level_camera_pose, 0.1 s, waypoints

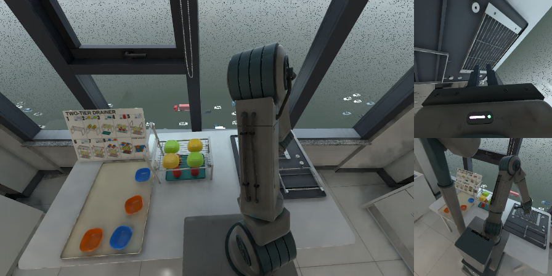R 307 621 487, 17 86 49, -58 -32 75, 15. Base. Camera 791, 0 75 66, 100 0 0
R577655372517586549442468575015 B500500500

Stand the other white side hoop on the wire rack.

R606666366547586520477490597015 B501500501
